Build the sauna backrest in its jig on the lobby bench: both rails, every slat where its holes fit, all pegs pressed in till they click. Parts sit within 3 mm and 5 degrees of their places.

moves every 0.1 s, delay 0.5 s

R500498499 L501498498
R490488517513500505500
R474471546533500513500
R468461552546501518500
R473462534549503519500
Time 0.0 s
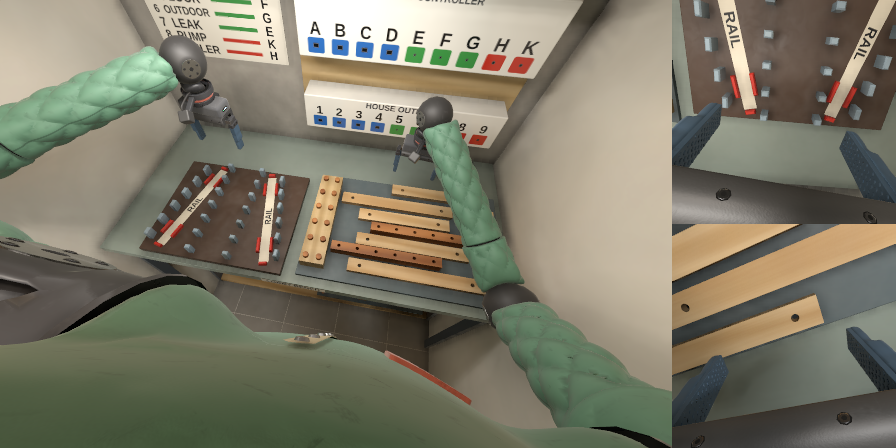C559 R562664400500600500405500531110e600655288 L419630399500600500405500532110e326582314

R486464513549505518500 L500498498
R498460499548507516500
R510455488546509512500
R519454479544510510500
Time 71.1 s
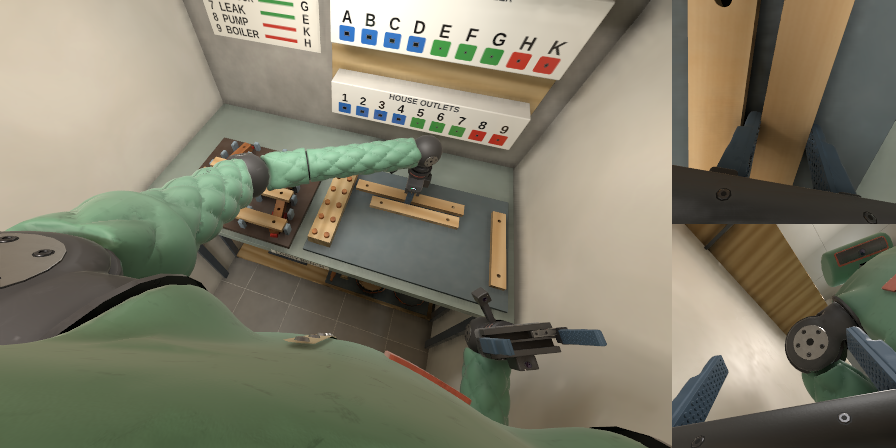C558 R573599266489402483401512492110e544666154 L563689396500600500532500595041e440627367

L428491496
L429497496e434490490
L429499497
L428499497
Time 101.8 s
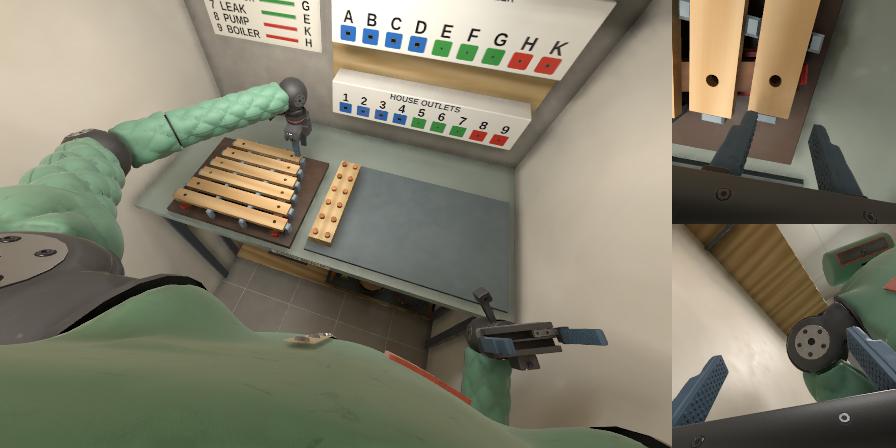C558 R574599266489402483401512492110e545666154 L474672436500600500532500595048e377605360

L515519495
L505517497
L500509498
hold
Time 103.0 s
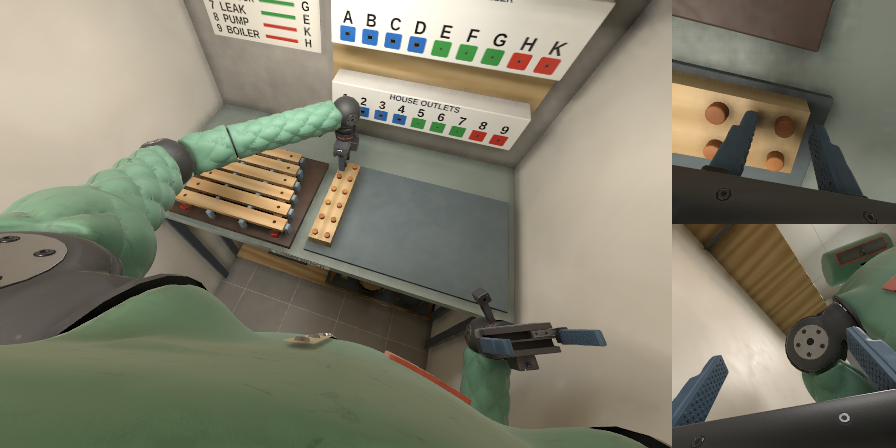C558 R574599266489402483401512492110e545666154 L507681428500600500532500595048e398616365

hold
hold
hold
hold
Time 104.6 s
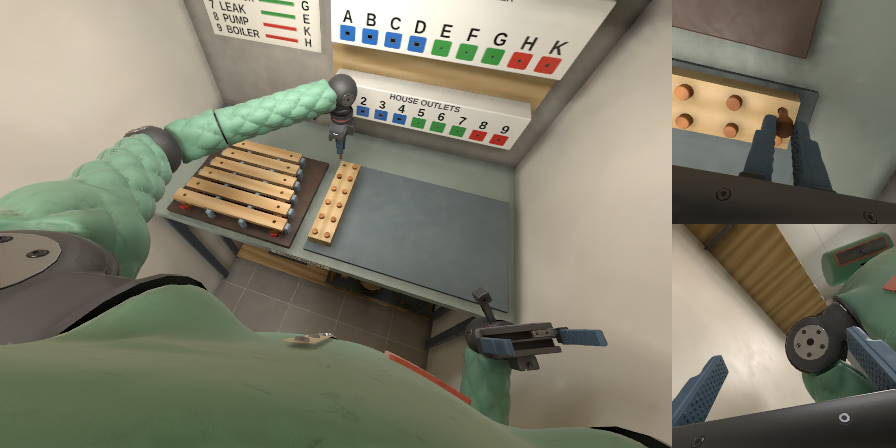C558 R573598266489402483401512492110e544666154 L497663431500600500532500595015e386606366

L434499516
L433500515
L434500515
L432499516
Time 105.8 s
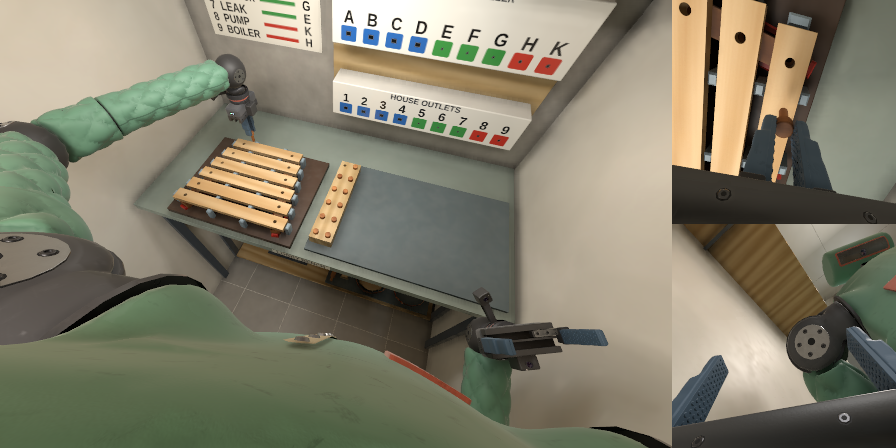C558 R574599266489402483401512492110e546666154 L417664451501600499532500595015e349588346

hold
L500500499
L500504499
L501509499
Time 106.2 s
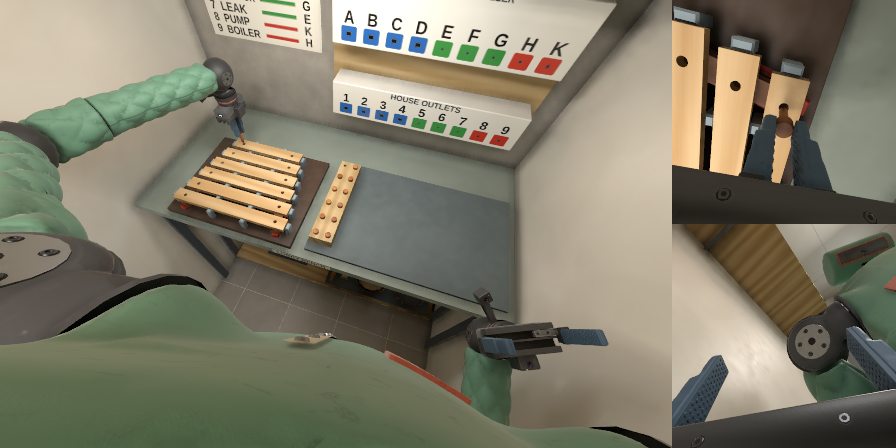C558 R575599266489402483401512492110e546666154 L411667453500600500532500595015e349589345

L501514499
L501516499
L500516498
L500518498
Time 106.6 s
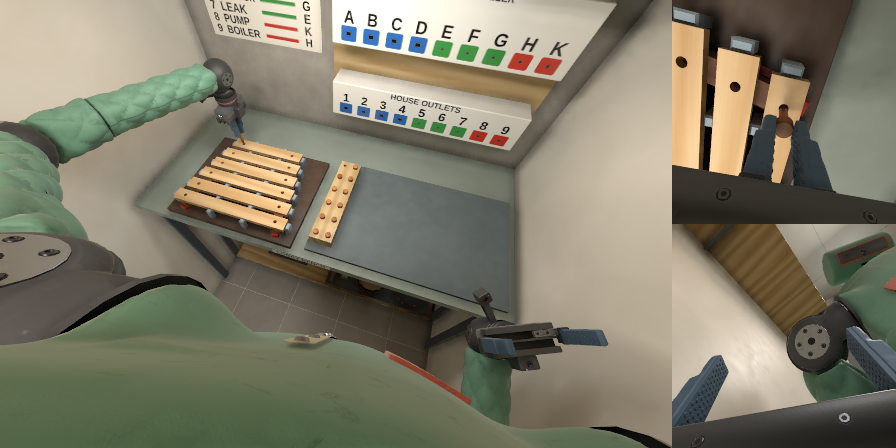C558 R574599266489402483401512492110e546666154 L411668453500600500532500595015e349589345

L500520498
L500518498
L500510499
L500502499
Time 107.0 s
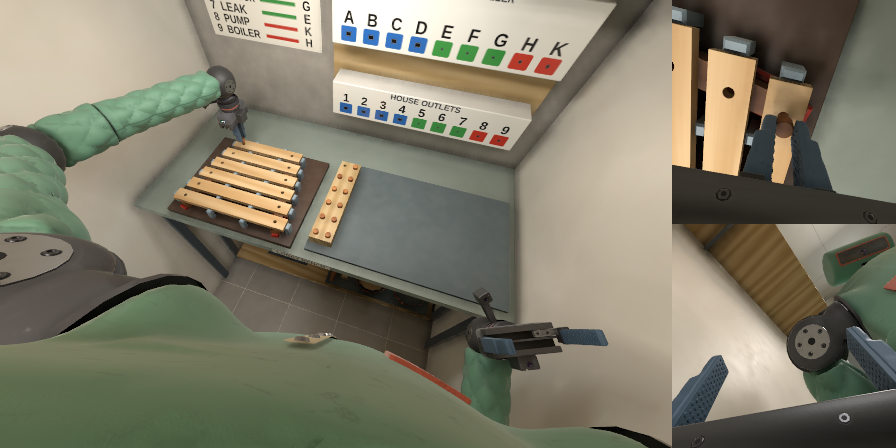C558 R574599266489402483401512492110e546666154 L411674453500600500532500595015e350592346

L500498499
hold
hold
hold
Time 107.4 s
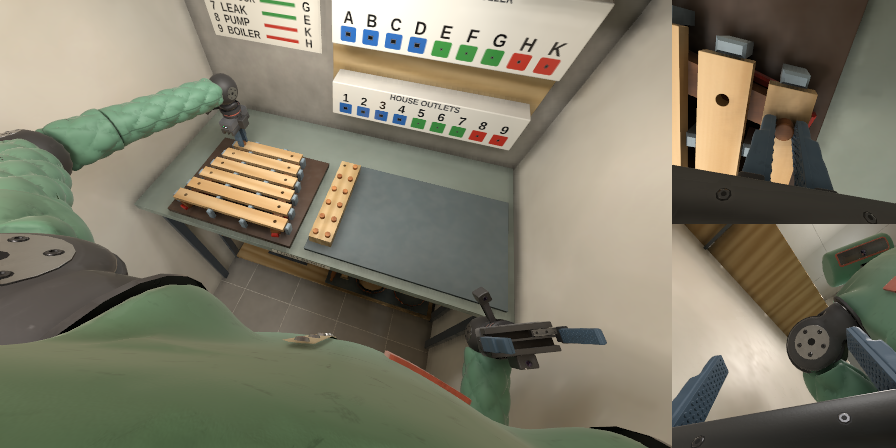C558 R574599266489402483401512492110e546666156 L411678453500600500532500595016e351594346

L501498499500500500516
hold
hold
L500497498
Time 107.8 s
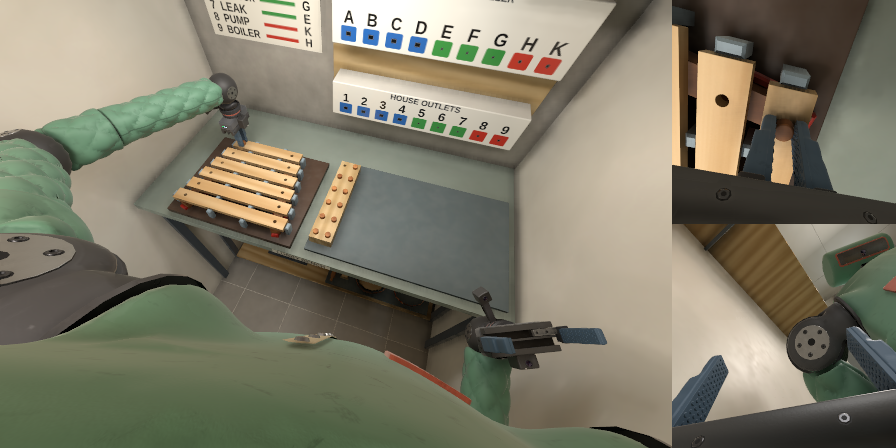C558 R574599266489402483401512492110e546666155 L411678453500600500532500595016e351593345

L500497498
hold
hold
hold
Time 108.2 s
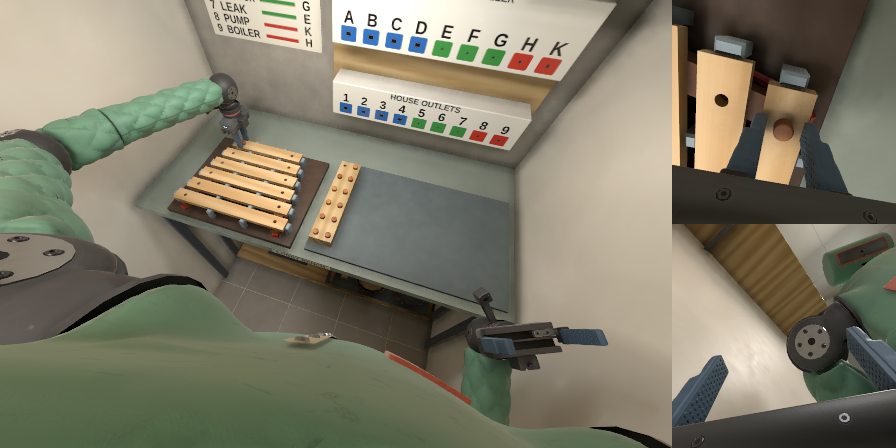C558 R574599266489402483401512492110e546666154 L411678453500600500532500595032e351593345

L501494499
L502487499
L513481496
L530479491
L548483487
L558491484e518508514
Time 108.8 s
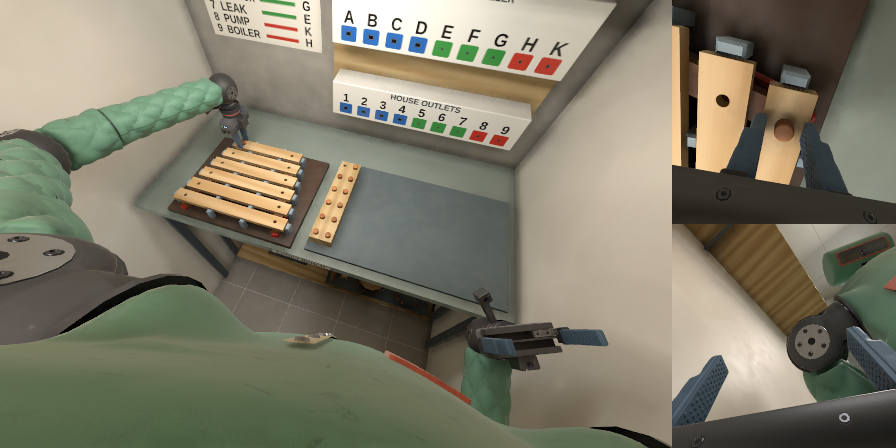C558 R574599266489402483401512492110e546666154 L411678452500600500532500595032e351593345

L564498483
L564500483
L566500482
L563499482
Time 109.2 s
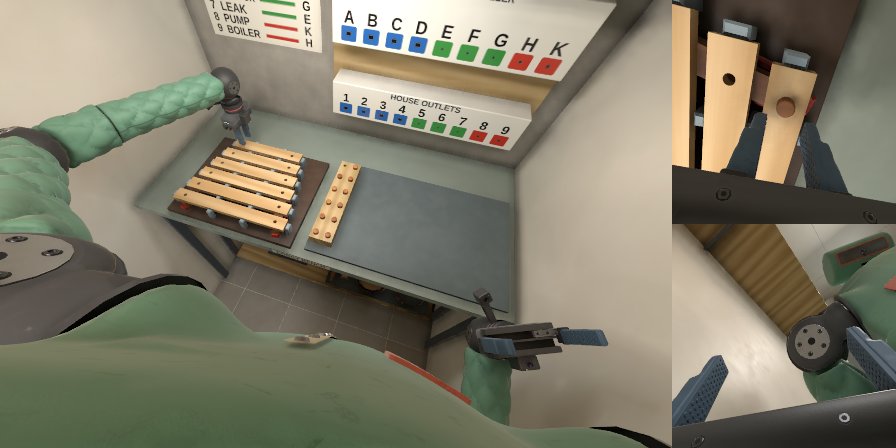C558 R575599266489402483401512492110e546666154 L419671451500600500532500595032e353593347

L565499481
L565500482e535516518
L565500482e538515519
L563499483e539515517
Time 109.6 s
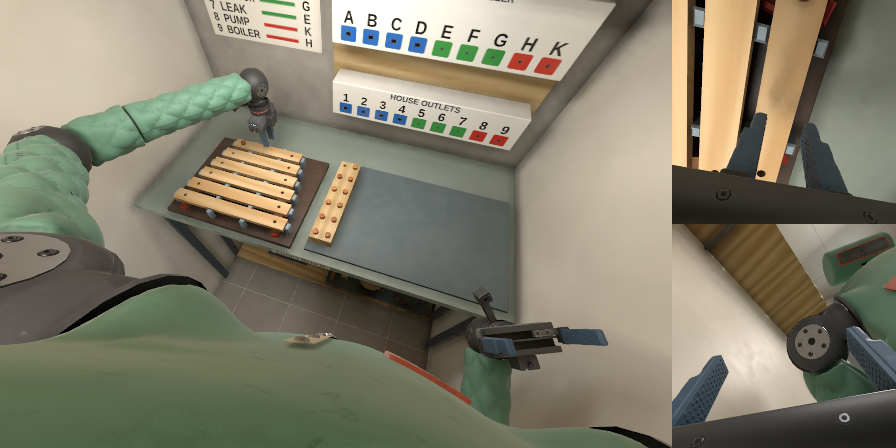C558 R574599266489402483401512492110e546666154 L445671444500600500532500595032e361598353

L565500482e542516516
L564500483
L565500483
L563500483
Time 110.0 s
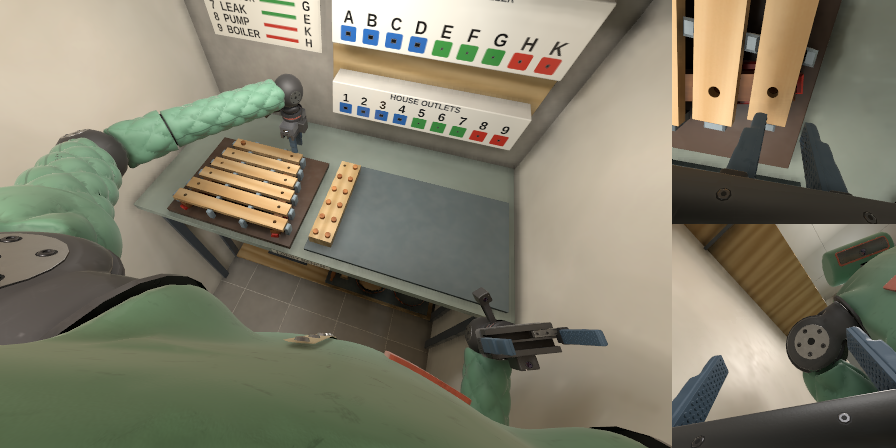C558 R574598266489402483401512492110e546666154 L471671437500600500532500595032e375604360

L553506485
L536515489
L520520493
L507519497
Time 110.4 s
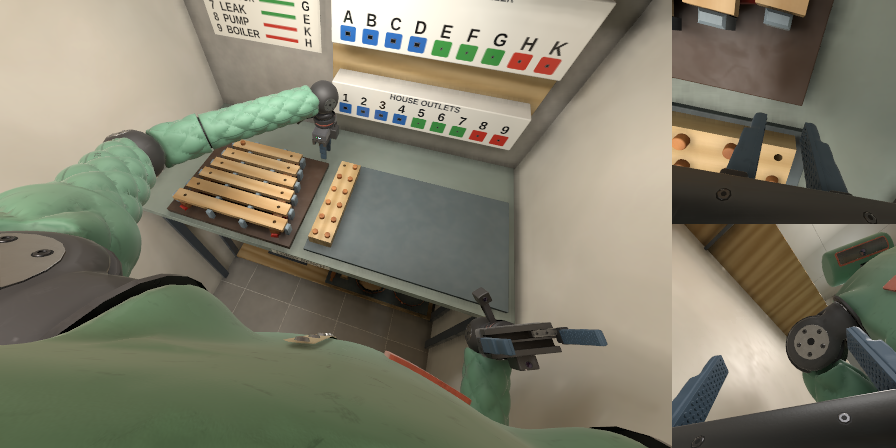C558 R574599266489402483401512492110e545666154 L497672430500600500532500595032e392610366

L501511499
L499505499
hold
hold
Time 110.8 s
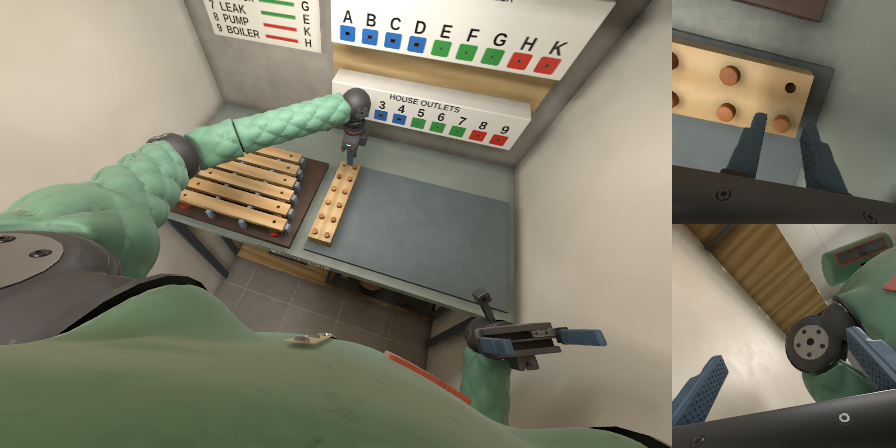C558 R573599266489402483401512492110e544666154 L515676425500600500532500595032e404616368

hold
L501498499500500500468
hold
hold
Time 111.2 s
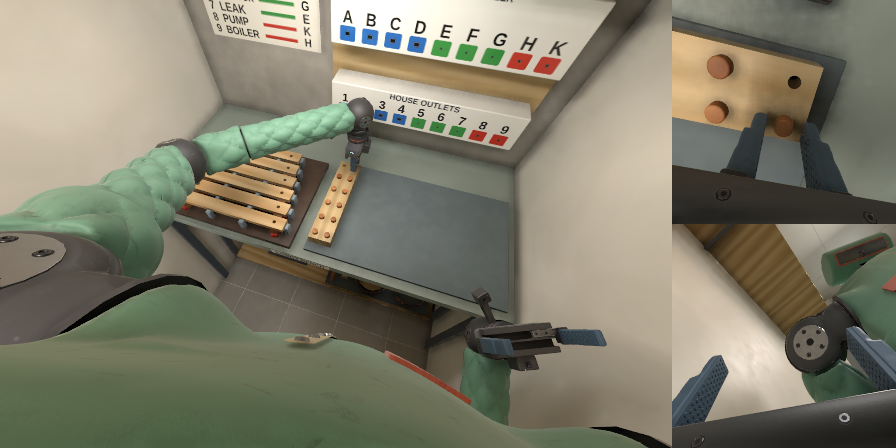C558 R573599266489402483401512492110e545666154 L516681425500600500532500595032e405617367

hold
hold
hold
hold
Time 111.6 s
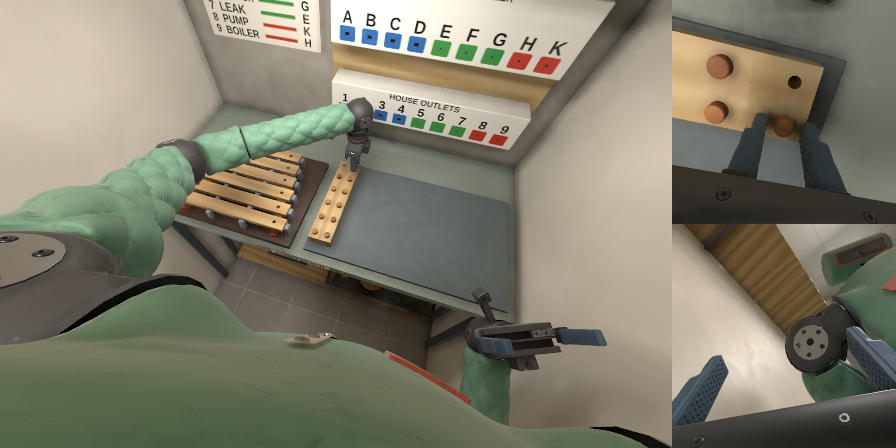C558 R573599266489402483401512492110e545666154 L516681425500600500532500595016e405617367

hold
L501495499
L501488499
L500477499
L500467499
L492461500
L477461503e481481504
L460471506e468481498
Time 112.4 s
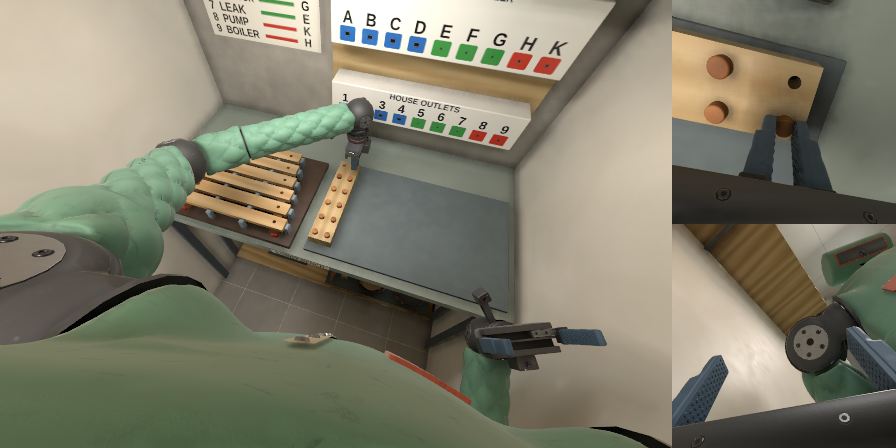C558 R573599266489402483401512492110e545666154 L516680425500600500532500595015e405617367

L446484509
L439496510
L438499511
L437500511
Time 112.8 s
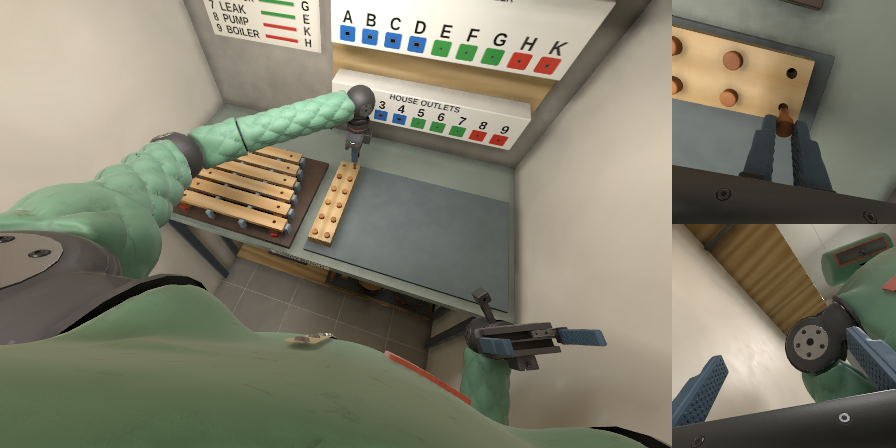C558 R573599266489402483401512492110e544666154 L514667425500600500532500595015e399611369

L439501510
L442501510
L447502509
L460505506
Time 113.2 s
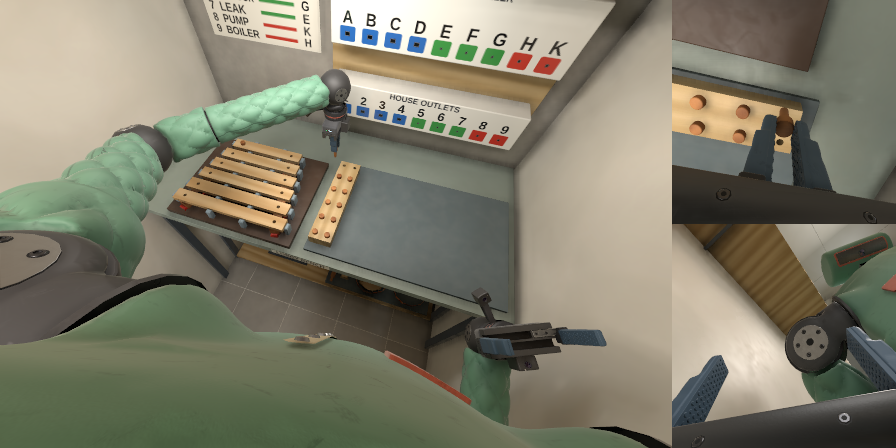C558 R573599266489402483401512492110e545666154 L492662430500600500532500595015e382605364

L477508503
L490508501e497499498
L498505499
L500500499
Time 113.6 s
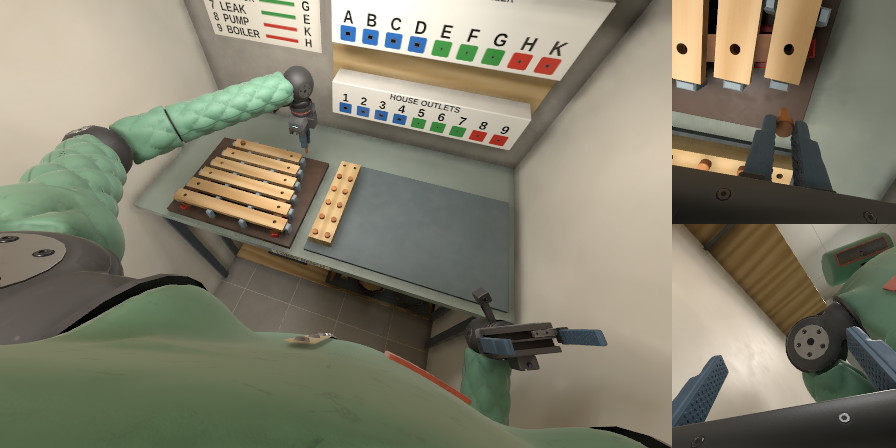C558 R574599266489402483401512492110e546666154 L468663435500600500532500595015e367600356

hold
hold
hold
L500501499
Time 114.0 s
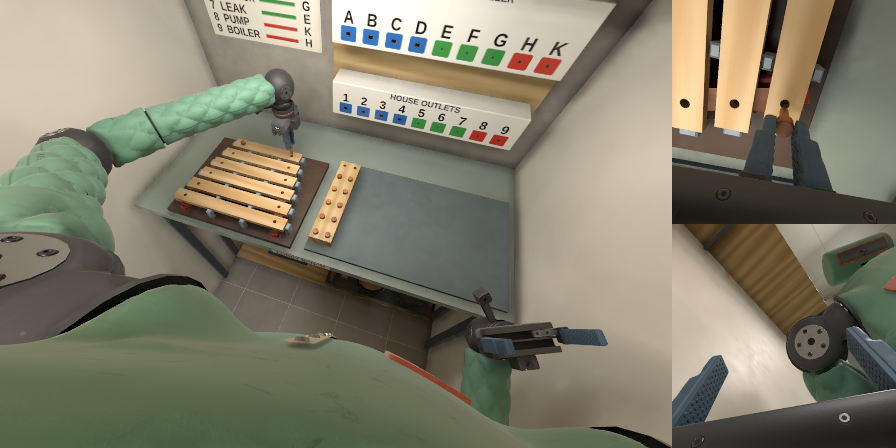C558 R574599266489402483401512492110e546666154 L459667436500600500532500595015e364599354

L501504500
L501509499
L501514499
L500517498
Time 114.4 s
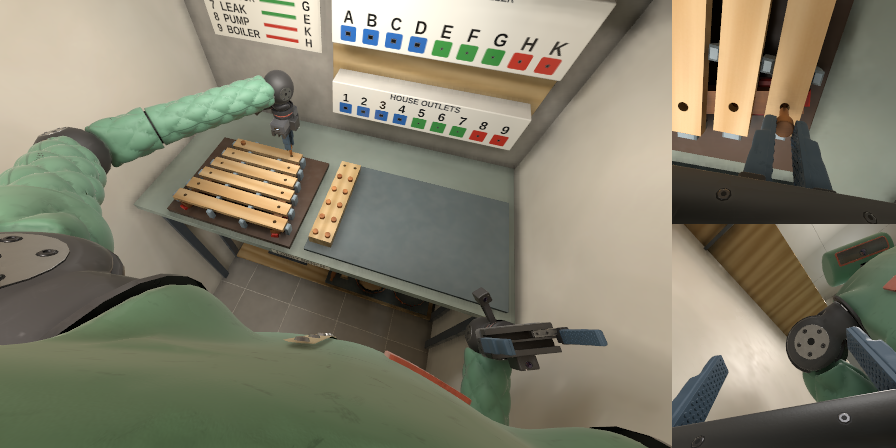C558 R574599266489402483401512492110e546666154 L458667436500600500532500595015e363599354

L501516498
L501518498
L501520499
L500517499
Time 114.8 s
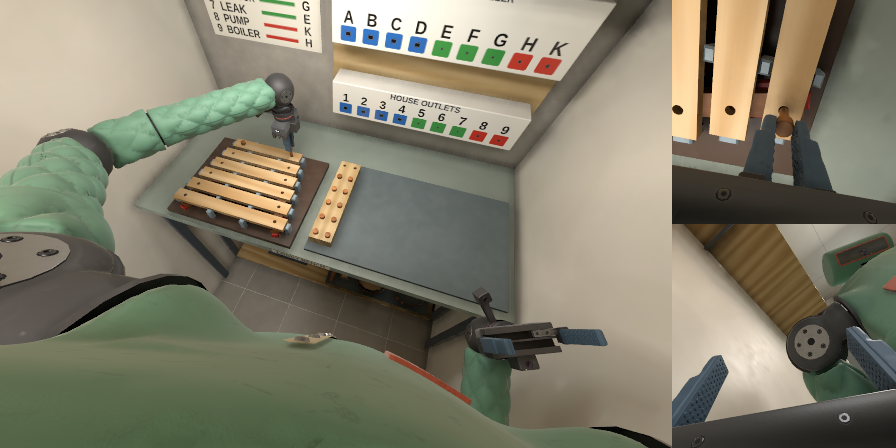C558 R574599266489402483401512492110e546666154 L458671436500600500532500595015e364601354

L500509499
L500502499
L500499499
L500498499
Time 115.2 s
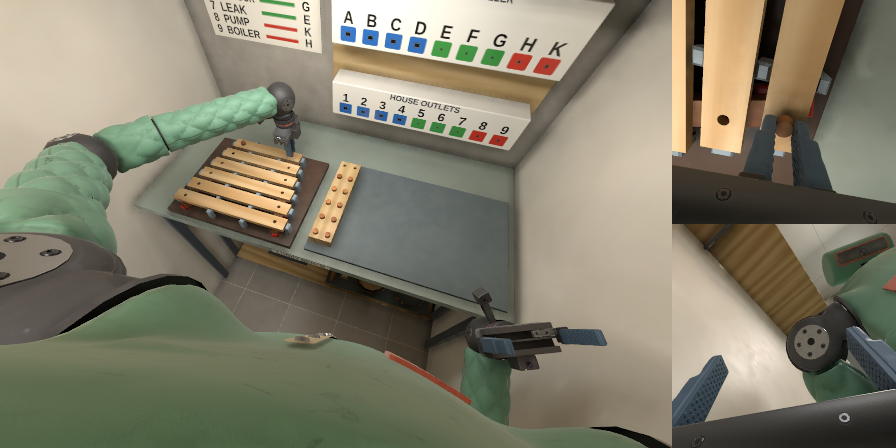C558 R574599266489402483401512492110e546666155 L458677437500600500532500595016e366603354

hold
hold
L500498499501500500516
hold
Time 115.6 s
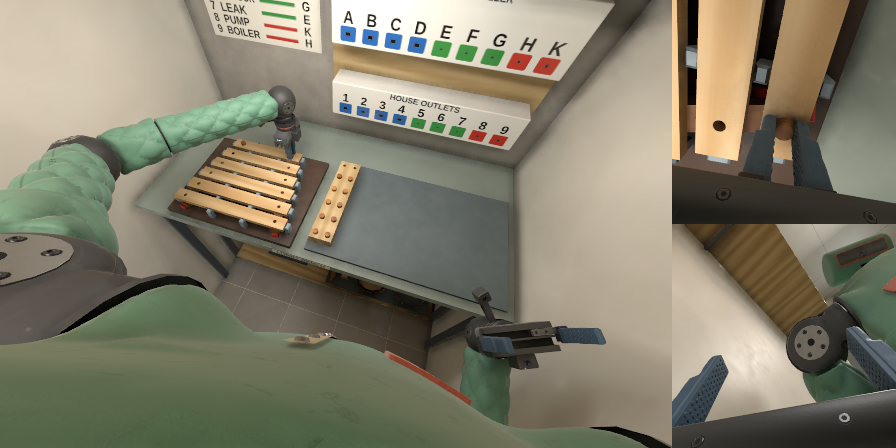C558 R574599266489402483401512492110e546666155 L458678437500600499532501595016e366603354

hold
hold
hold
hold
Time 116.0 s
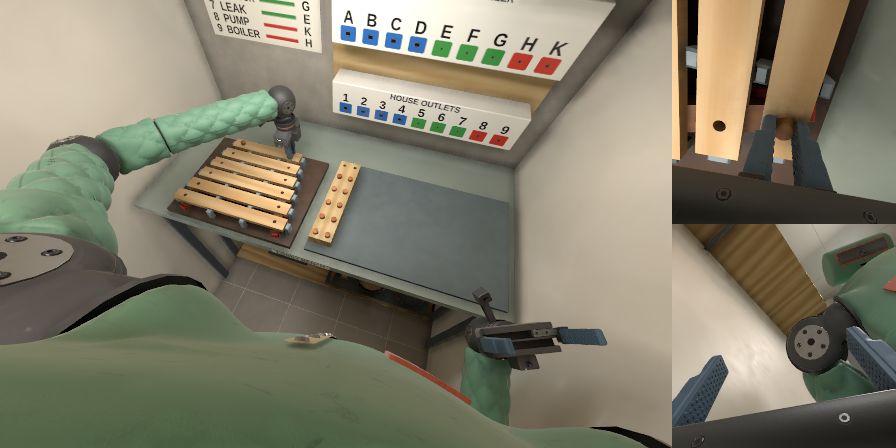C558 R574599266489402483401512492110e546666154 L458678436500600500533500595022e365603353

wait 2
L501494498
L502488498
L510482494
L524480487
L539484480
L550492475e524509513
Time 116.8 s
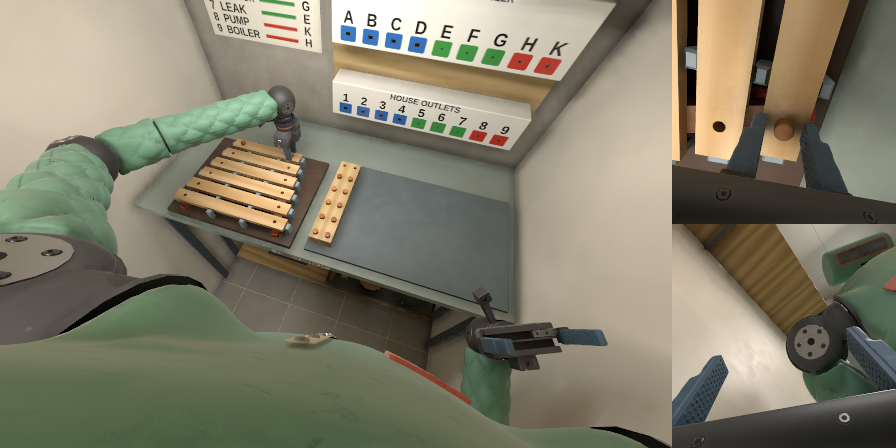C558 R574599266489402483401512492110e546666154 L458678436500600500533500595032e365603353

L556499472
L556500472
L555502471
L553504472
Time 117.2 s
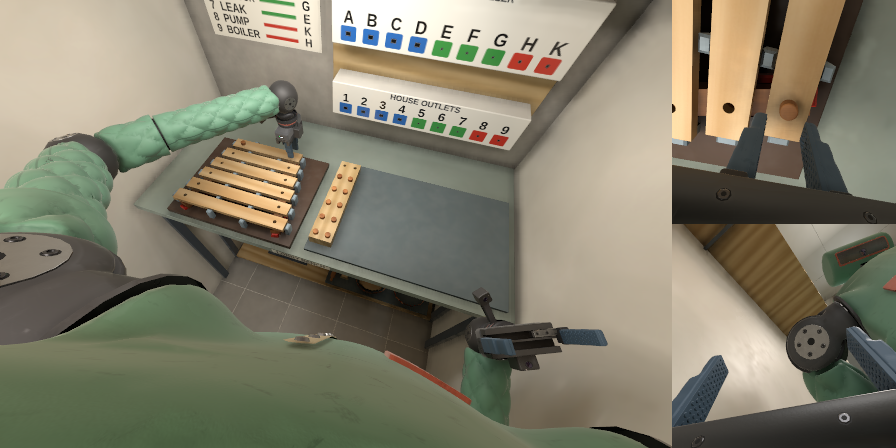C558 R574599266489402483401512492110e546666154 L465672433500600500532500595032e368603355

L543509477
L528515485
L514519492
L505517496
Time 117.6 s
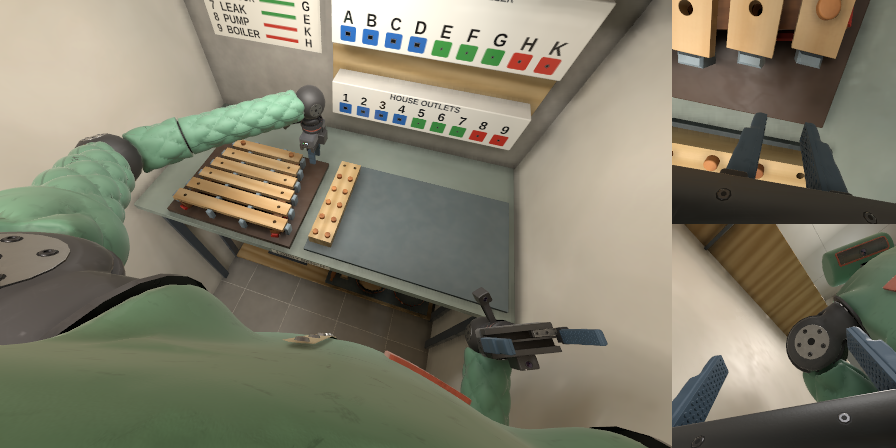C558 R574599266489402483401512492110e545666154 L486671422500600500533500595032e379609360

L501511498
hold
L501500499
hold
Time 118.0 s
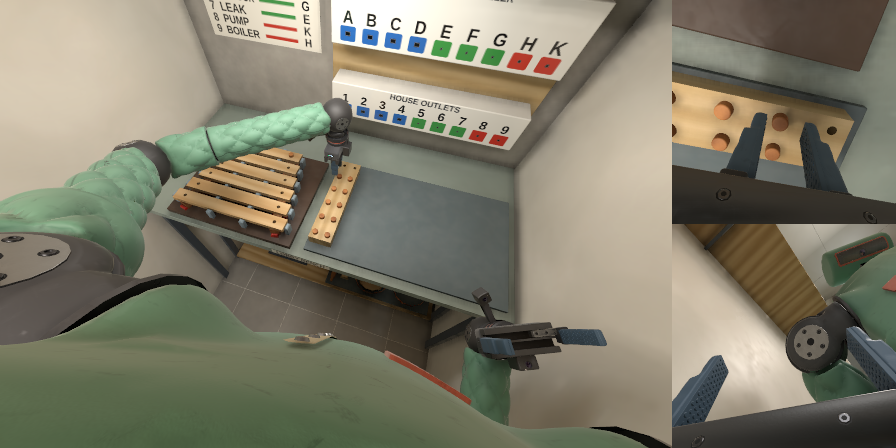C558 R574599266489402483401512492110e545666154 L501677415500600500533500595032e388615361

hold
L500498499500500500468
hold
hold
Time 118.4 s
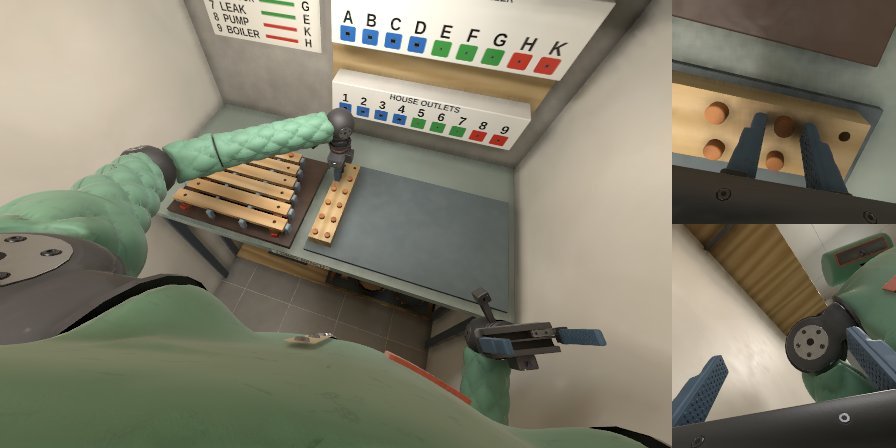C558 R574599266489402483401512492110e545666154 L502681414500600500533500595032e388616360

hold
hold
hold
hold
hold
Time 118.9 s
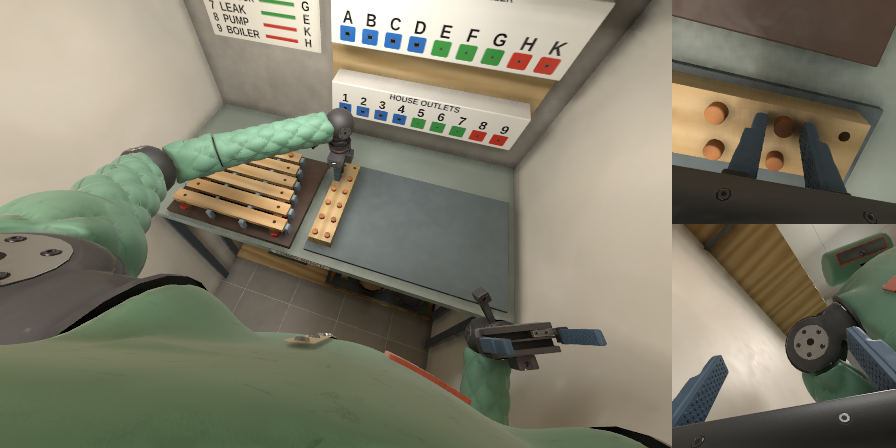C558 R574599266489402483401512492110e545666154 L502681414500600500533500595016e388616360

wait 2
L501494499
L501487499
L501477499
L501467499
L491461501
L474462506
L457471510e468477495
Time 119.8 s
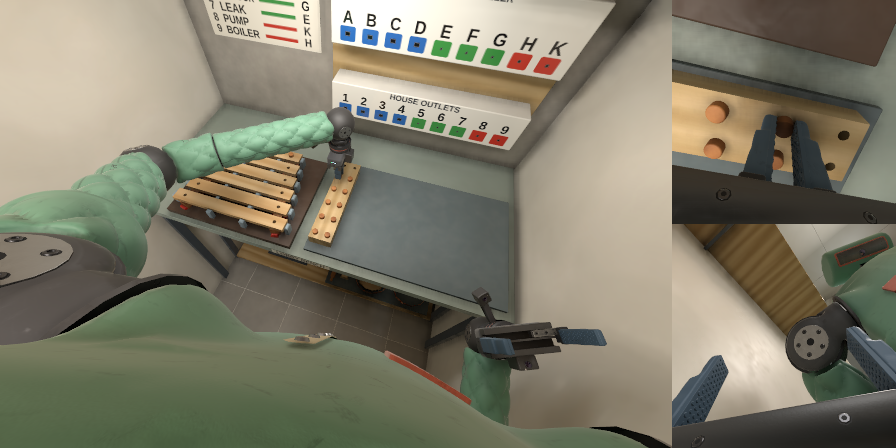C558 R574599266489402483401512492110e545666154 L502679414500600500533500595015e388616361

L446485513
L439495515
L436499515
L437499515
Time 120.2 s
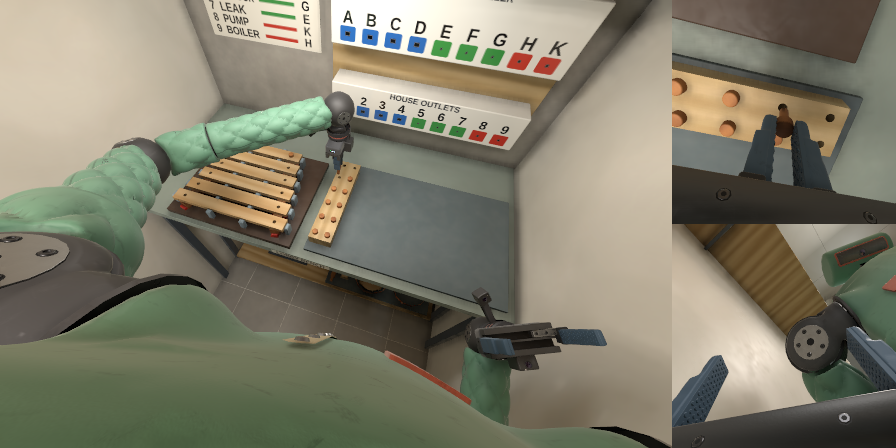C558 R573599266489402483401512492110e545666154 L497665415500600500533500595015e383610362

L438499515
L438499515
L437499516
L437500515
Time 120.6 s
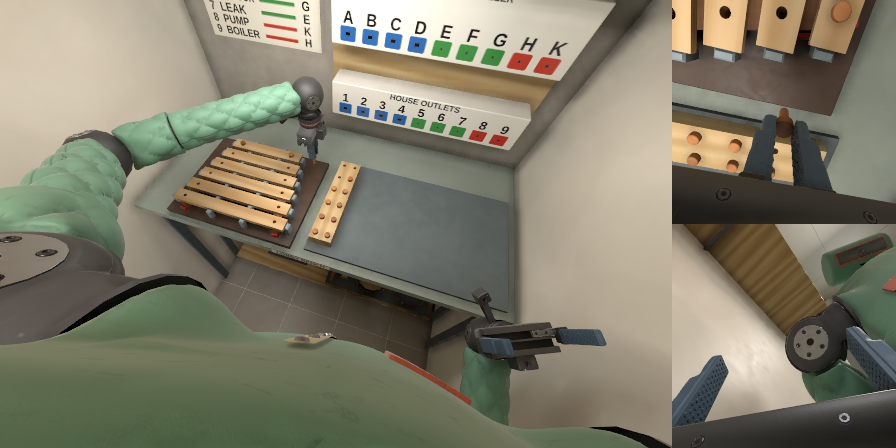C558 R574599266489402483401512492110e545666154 L474662422501600500533500595015e367602355

L439499515e476481484
L437498516e478481485
L439498515e481484486
L442500514e484487487
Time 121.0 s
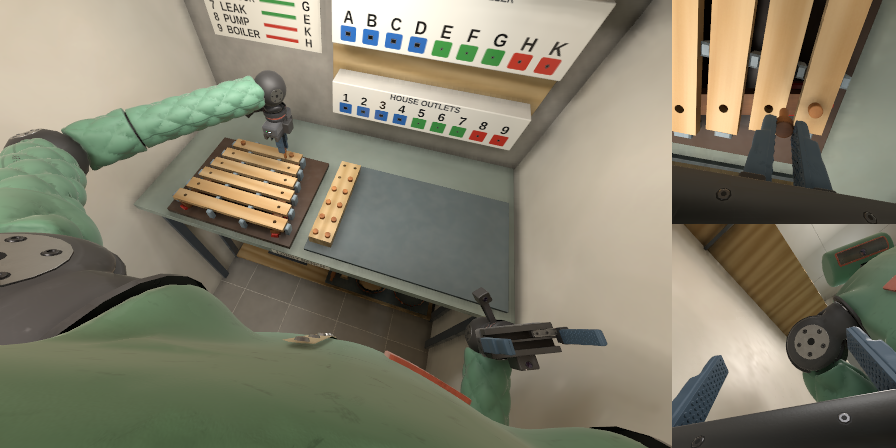C558 R574599266489402483401512492110e546666154 L448662429501600500533500595015e353594347

L445501513501500501500
L457504510
L474508505
L489509501
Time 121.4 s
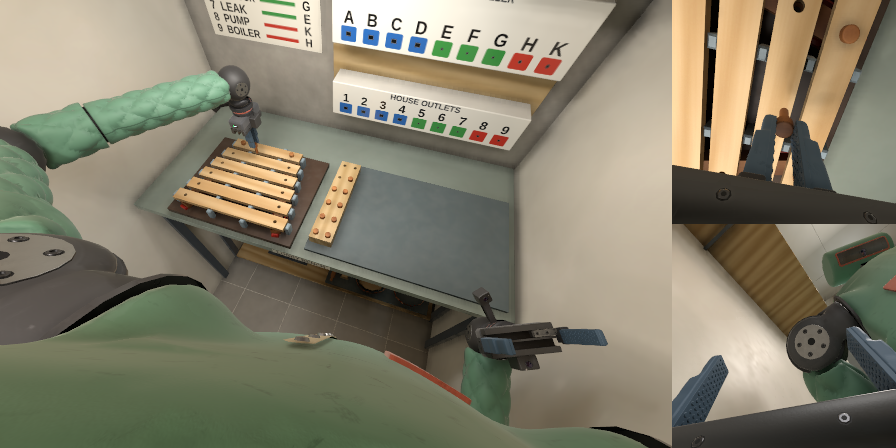C558 R574599266489402483401512492110e546666154 L423663436501600500533500595015e343586340

hold
hold
L501497499
hold
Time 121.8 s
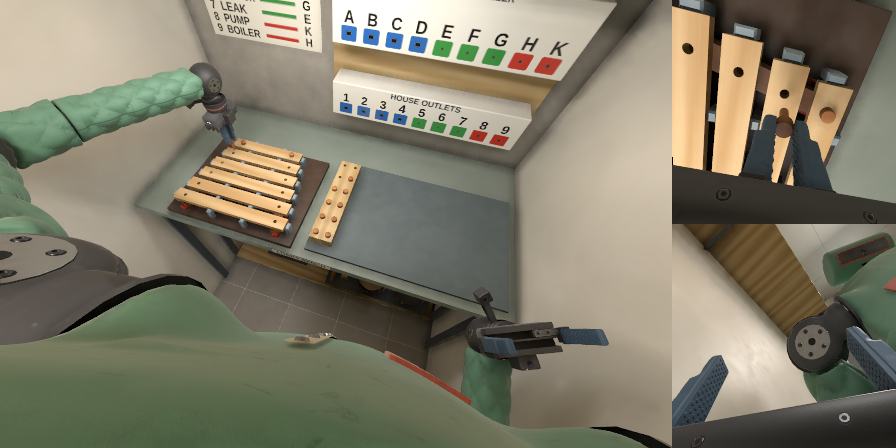C558 R575598266489402483401512492110e546666155 L405665440500600500533500595015e339583336

hold
L501502498
L501506498
L501511498
L500514499
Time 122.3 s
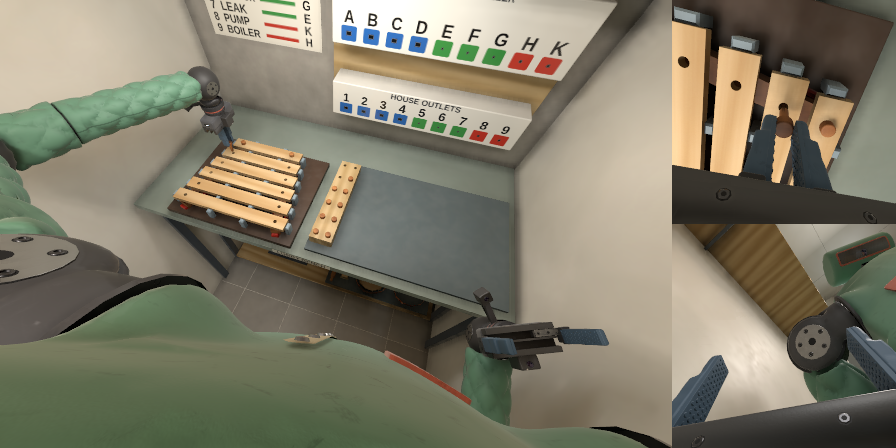C558 R575598266489402483401512492110e546666154 L404666440500600500533500595015e339583336

L500516499
L500516499
L501518499
L501520498
